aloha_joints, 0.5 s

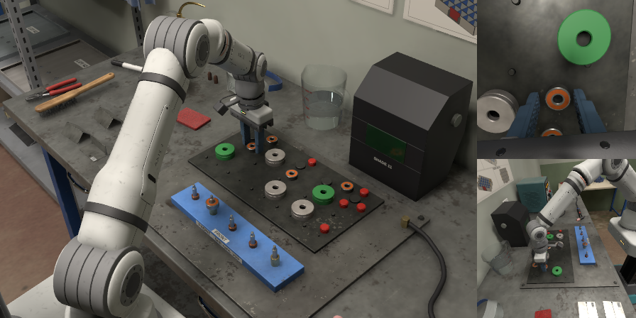R joints -22 49 79 0 51 28, 655 237 936, 0 0 -100, 11 99 0, 40. Torso joints 559. Base. Camera -208 -612 1823, 55 57 -61, 69 -72 -5
[-0.380, 0.861, 1.385, -0.002, 0.894, 0.494, 0.36, 0.559, 0.000, 0.000, 0.000]

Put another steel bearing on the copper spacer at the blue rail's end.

[-0.380, 0.864, 1.385, -0.002, 0.891, 0.494, 0.14, 0.559, 0.000, 0.000, 0.000]
